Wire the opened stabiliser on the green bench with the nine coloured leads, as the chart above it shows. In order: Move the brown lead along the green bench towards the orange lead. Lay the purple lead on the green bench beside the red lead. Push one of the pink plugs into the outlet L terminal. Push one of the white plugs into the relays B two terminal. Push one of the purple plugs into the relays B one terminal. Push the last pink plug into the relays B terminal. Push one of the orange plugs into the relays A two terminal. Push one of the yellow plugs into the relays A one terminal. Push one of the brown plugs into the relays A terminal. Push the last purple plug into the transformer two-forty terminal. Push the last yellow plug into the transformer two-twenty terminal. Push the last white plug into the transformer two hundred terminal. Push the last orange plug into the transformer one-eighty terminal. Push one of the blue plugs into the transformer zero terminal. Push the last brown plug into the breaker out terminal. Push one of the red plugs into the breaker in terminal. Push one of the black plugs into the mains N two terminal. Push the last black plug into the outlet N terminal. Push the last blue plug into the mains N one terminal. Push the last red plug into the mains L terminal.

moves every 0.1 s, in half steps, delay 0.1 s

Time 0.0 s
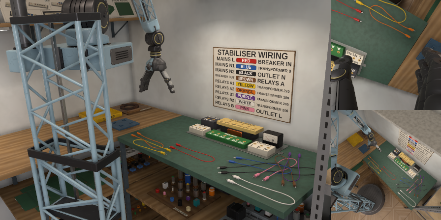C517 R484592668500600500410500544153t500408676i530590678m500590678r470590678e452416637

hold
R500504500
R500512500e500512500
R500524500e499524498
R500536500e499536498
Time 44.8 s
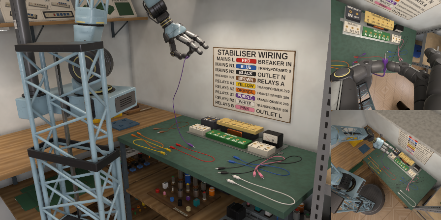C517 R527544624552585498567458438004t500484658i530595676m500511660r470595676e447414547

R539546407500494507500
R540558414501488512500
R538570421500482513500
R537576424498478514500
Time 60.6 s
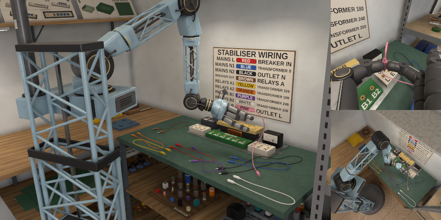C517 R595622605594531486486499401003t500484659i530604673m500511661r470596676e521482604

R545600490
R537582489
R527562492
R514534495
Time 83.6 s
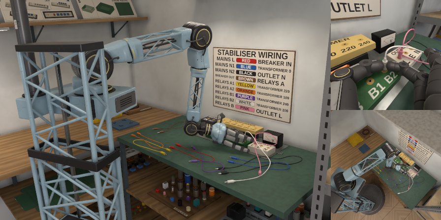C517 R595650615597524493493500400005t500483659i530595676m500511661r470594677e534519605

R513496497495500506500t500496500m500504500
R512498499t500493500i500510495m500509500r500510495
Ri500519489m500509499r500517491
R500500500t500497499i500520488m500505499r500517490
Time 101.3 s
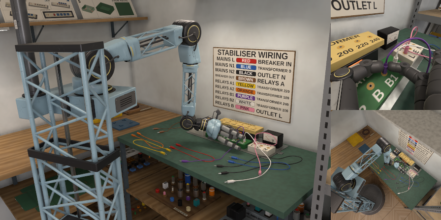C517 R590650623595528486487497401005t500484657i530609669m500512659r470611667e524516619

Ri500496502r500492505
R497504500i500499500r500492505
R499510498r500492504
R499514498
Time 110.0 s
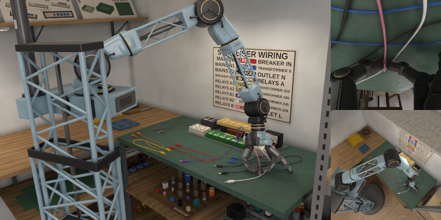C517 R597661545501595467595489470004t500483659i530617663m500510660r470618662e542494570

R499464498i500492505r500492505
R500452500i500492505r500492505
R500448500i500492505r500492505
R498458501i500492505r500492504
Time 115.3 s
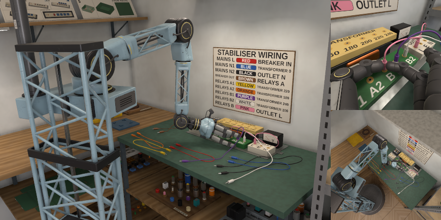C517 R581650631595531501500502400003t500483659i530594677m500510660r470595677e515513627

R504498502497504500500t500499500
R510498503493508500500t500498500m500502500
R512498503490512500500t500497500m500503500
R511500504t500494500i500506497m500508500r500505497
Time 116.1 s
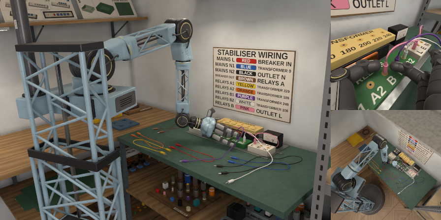C517 R583650631595530493493497400020t500477658i530608669m500519660r470609669e514513628

Rt500503500i500510492r500508493
Ri500506495r500505496
Rt500501500m500499500r500503497
Ri500502498
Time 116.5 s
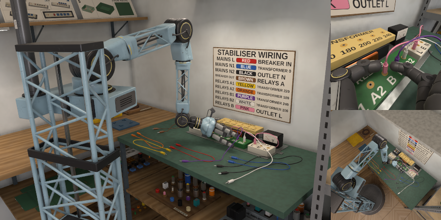C517 R583650631595530493493497400016t500479658i530623658m500519660r470621661e514513628

Rt500503500m500496500
Rt500505500m500495500
Rm500495500r500503497
Rt500504500m500495500
Rt500503498i500499501m500494497
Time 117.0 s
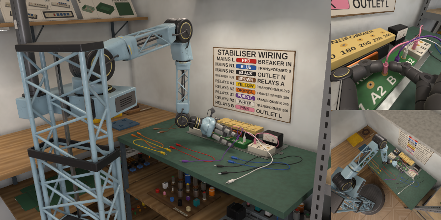C517 R583650631595530493493497400009t500483658i530624657m500515660r470621660e514513628

Rt500509494i500497503m500484491r500499500
Rt500515490i500494505m500476484r500496503
Ri500492506m500475484r500494505
Rt500515491i500492506r500495504
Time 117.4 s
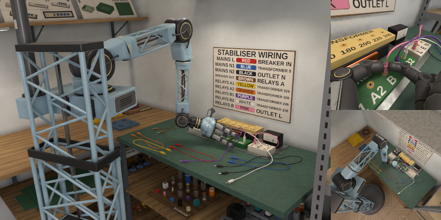C517 R583650631595530493493497400005t500484657i530622659m500513660r470616664e514513628

R500500500i500492506r500496503
R500504500i500492505r500496502
R500510500i500492505r500497502
R499516498i500492505r500498501
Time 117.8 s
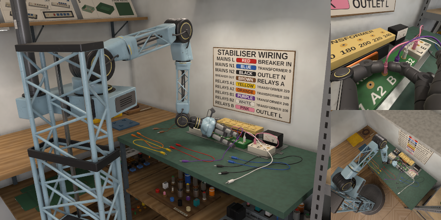C517 R583650631595530493493497400005t500485657i530610667m500513659r470609670e514514629

R499520498i500493504r500495503
R499520498i500493504r500496503
R500518500t500514492i500493504r500496503
hold
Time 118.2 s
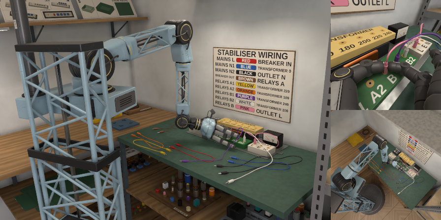C517 R583651631595530493493497400005t500485657i530603671m500513659r470606672e515515629

Ri500495503r500502498
Ri500495503
hold
hold
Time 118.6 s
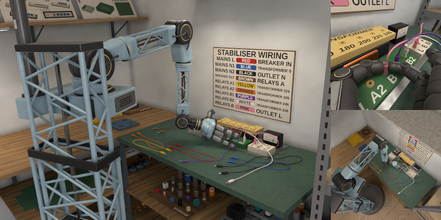C517 R583651631595530493493497400005t500485657i530596676m500513659r470602674e515515629

R499510498
R499502498
R499498498
R499496498
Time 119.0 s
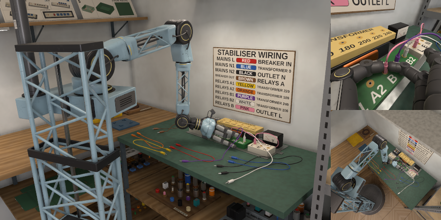C517 R583651631595531493494497400005t500485657i530594677m500513659r470602674e515515629

hold
R500496500
hold
hold
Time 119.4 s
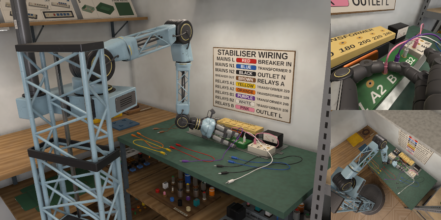C517 R583651631595531493493497400005t500485657i530594677m500513660r470602674e515514629

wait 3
R499494498
hold
hold
Rm500477485r500506497
R498496501t500507497m500488494r500503498
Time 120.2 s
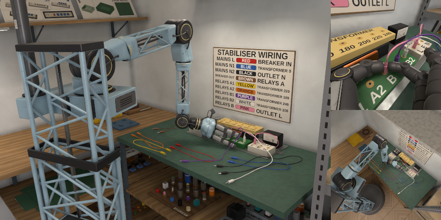C517 R583651631595530493493497400005t500485657i530594677m500513660r470601674e515514629

Rt500499500m500499500r500499500
Rm500500499r500496502
Rm500500499r500499501
Rt500500499m500500499
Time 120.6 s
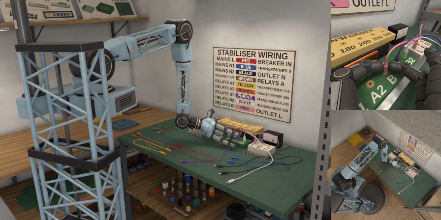C517 R583650631595530493493497400008t500483658i530594677m500514661r470602674e514514629

Rt500499499i500504498m500501499r500503499
Rt500494500i500509496m500505500r500505497
Rt500489501i500517491m500510499r500513491
Rt500491501i500516490m500508500r500511493
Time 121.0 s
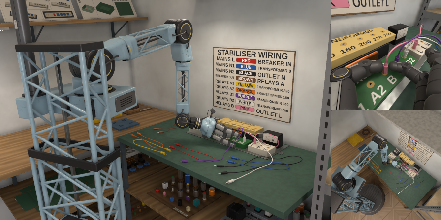C517 R583650631595530493493497400012t500481657i530598675m500516660r470604673e514514629

Rt500496500i500515490m500504500r500514489
Ri500513490r500511491
Rt500501500i500511491r500509492
hold
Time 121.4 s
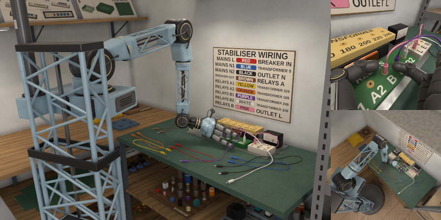C517 R583650631595530493493497400026t500474658i530617663m500523660r470619662e514514629

Rr500502498
R497500500
R494498499i500501499r500501499
R484492502e489490509
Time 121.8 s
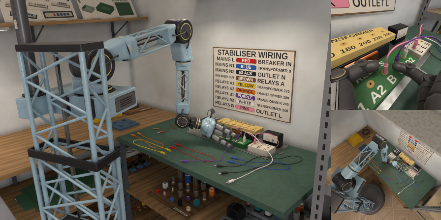C517 R583650631595530493493497400026t500475658i530624657m500523660r470624657e514514629

R472484506
R459478516
R454474528
R445470540
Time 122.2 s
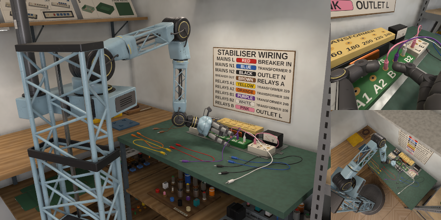C517 R576647633595531493494497400026t500475658i530624657m500523660r470624657e510510632

R438464550
R434458546500502503500
R431458535500506510500
R425460530501512524500
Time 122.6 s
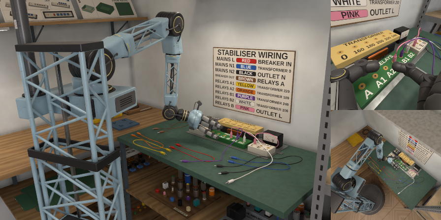C517 R565640642595531493494497400026t500475658i530625657m500523660r470624657e504504635

R410464531503520540500
R400468534505526549500
R394474536507530552500
R392480540512532551500
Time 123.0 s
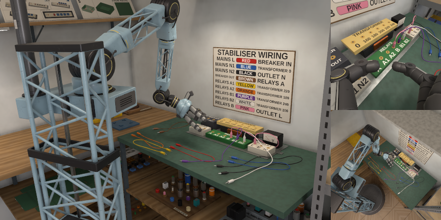C517 R543633648580557481480495402026t500475658i530625657m500523660r470624657e500481627

R388484541513532550500e518450448
R384490539516530551500
R384494539518530549500
R384496539519530548500
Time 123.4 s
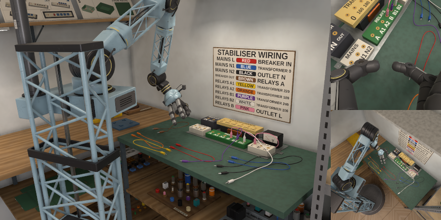C517 R519630656551582474461494408025t500475658i530625657m500523660r470624657e503473618

R381500539521530547500
R381504536524530547500
R383510535525530546500e553518454
R384514533528532546500
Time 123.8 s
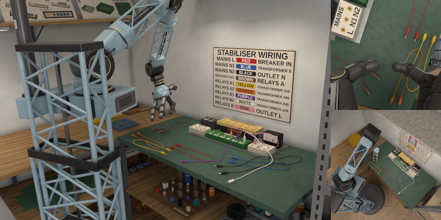C517 R496631662522595478447493416025t500475658i530625657m500523660r470624657e507472613

R390520531531532544500
R395524530534532542500
R398532528536532540500
R405542525531526534500
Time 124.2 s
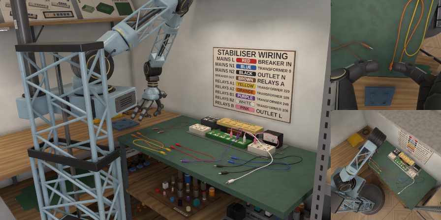C517 R472635669490599497431491428025t500475658i530625657m500523660r470624657e516477607

R414552523522520526500
R433558518515512516500
R460558510
R482542503
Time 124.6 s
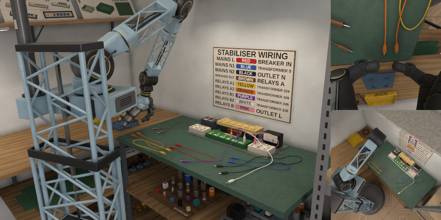C517 R453646675473595516423489437025t500475658i530625657m500523660r470624657e511483618

R496520501
hold
R500500497
hold
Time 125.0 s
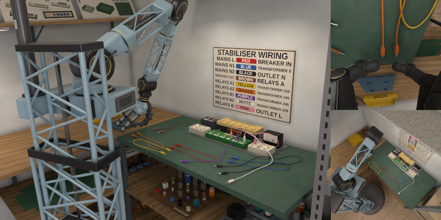C517 R452650675472595517423489437025t500475658i530625657m500523660r470624657e509484620

hold
hold
R500500500
R501504502
hold
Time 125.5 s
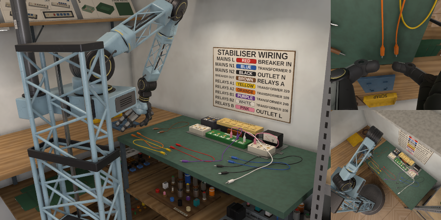C517 R452650675472595517423489437025t500475658i530625657m500523660r470624657e509484620

hold
hold
R500500497
R507512490
R518524481
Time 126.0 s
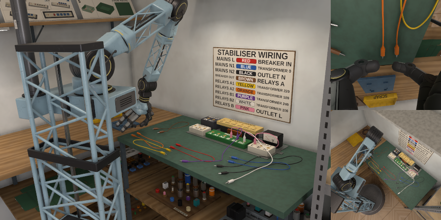C517 R452651675472595517423489437025t500475658i530625657m500523660r470624657e509484621

R523532475
R522530476
R513530485500502500500
R506528495
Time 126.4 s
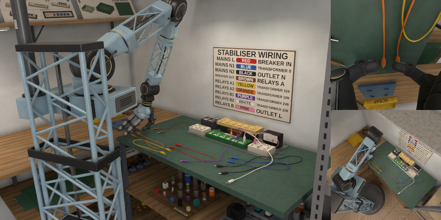C517 R456656670472595517423489437025t500475658i530625657m500523660r470624657e508486623

R502522499
R498514501
R493506510
R486504521
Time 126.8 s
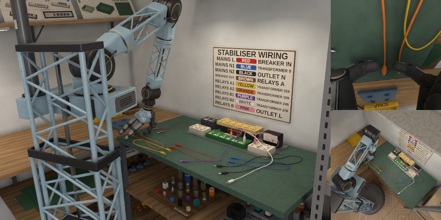C517 R456661670472594517422489438025t500475658i530625657m500523660r470624657e502487629

R484502522
R485502519
R490500513
R493500508
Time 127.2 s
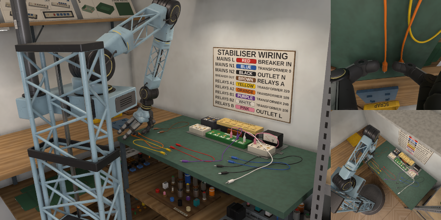C517 R453662674472595517422489438025t500475658i530625657m500523660r470624657e501489630

hold
hold
hold
hold
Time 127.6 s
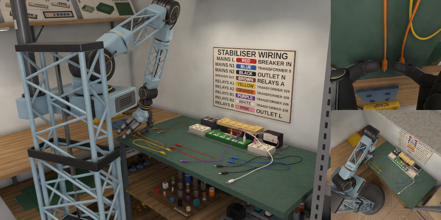C517 R452662675472595517422489438025t500475658i530625657m500523660r470624657e501489631

Rt500503500m500497500
Rt500505500m500495500
hold
Rt500504500m500495500
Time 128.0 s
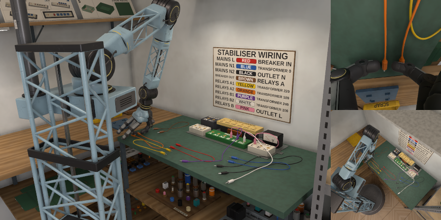C517 R452662675472595517422489438021t500477658i530625657m500521660r470624657e501489631

Rt500503500m500495500
Rt500503500m500495500
Rt500504500m500495500
Rt500504500m500495500
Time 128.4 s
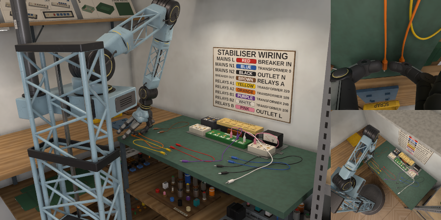C517 R452662675472595517422489438011t500481658i530625657m500515660r470624657e501489631

Rt500504500m500495500
Rt500504500m500495500
Rt500502498i500499501m500496498r500500501
Rt500507494i500495504m500487491r500496504
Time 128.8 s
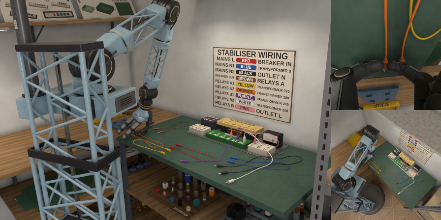C517 R452662675472595517422489438004t500484659i530625657m500511661r470624657e501489631

Rt500513491i500493506m500479485r500493506
Rt500515490i500492506m500476483r500493506
R500496500t500516490i500492506m500475483r500492506
R500490500i500492506r500492506
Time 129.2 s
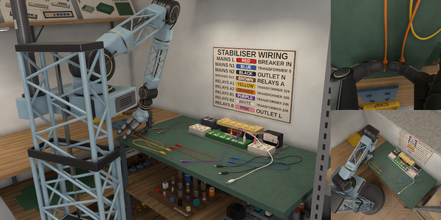C517 R452662675472595517422489438004t500484658i530618662m500511660r470619662e501489631

R500478500i500492505r500492506
R500464500t500517489i500492505r500492505
R502452499i500492505r500492505
R499448498i500492505r500492505
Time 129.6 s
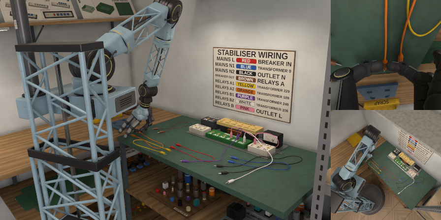C517 R452657675473595517422489438004t500483659i530608669m500510660r470610669e504487627

R500458500i500492504r500492504
R500480500i500491504r500494503
hold
Ri500496502r500496502
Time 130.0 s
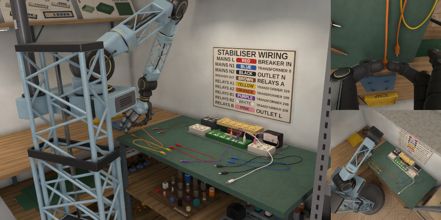C517 R453649675473595517422489438004t500484659i530599674m500511661r470600674e510483619

hold
R502498499
R515480496498496497500
R533460490491494492500
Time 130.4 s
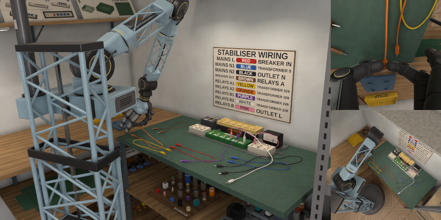C517 R453649675472595517422489438004t500484659i530595676m500511661r470596676e510484619

R557448482482486483500
R573448477472478474500
R583454477467472467500
R590456476466470463500
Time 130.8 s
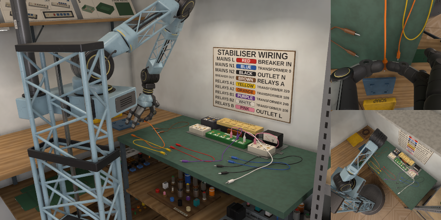C517 R464640671483598504427490432004t500484659i530595676m500510661r470596676e516481610

R601460470468470459500
R607462466470470458500
R610468466473472458500
R614470465474472457500
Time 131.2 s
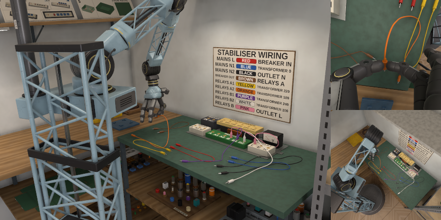C517 R485632665511598483441492419004t500484659i530595676m500510660r470596676e509473612

R618474463477472457500
R618478463479472456500
R619484461482474453500e467500533
R621488460483472452500e473510534
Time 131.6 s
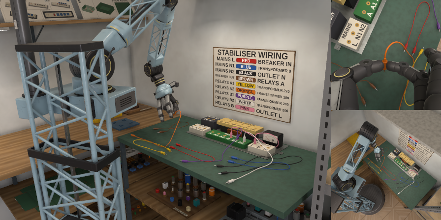C517 R509626657542587473456494410004t500484659i530595676m500510660r470596676e501469616

R621494460485472451500e480522536
R621502460487472450500e487538543
R619510461491472449500e494554548
R616520461493472448500e505576552
